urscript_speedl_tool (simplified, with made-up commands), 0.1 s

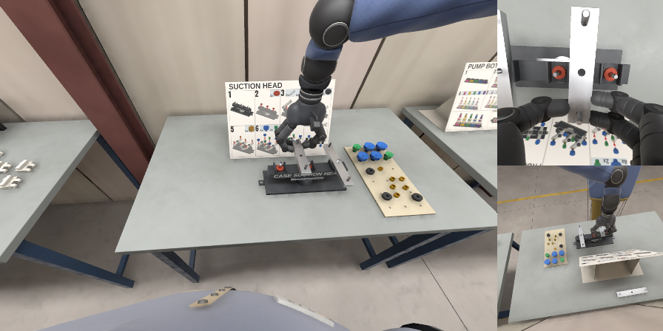R 163 432 454, 0 100 -2, -100 0 -4, 24, tips 0 -25 158, 15 22 160, -15 22 159. Base. Camera 575, 0 76 66, 100 0 0

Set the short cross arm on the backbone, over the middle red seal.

speedl(in_tool([-0.029, -0.105, 0.056, 0.00, 0.01, -0.02]), a=5)
rq_move(240)
set_thumb([0.000, 0.000, 0.000])
set_index([0.000, 0.000, 0.000])
set_middle([0.000, 0.000, 0.000])
set_base([0.000, 0.000, 0.00])
